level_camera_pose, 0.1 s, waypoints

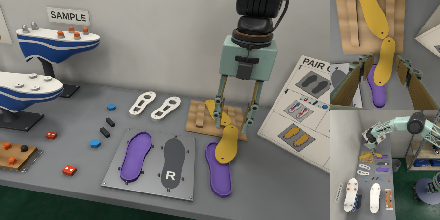R 226 379 513, 6 100 0, 94 -5 -34, 60. Camera 453, 4 56 83, 100 -7 0
R556595378506600500594495466060

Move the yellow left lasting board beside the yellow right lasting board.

R558596379507600502594494466059
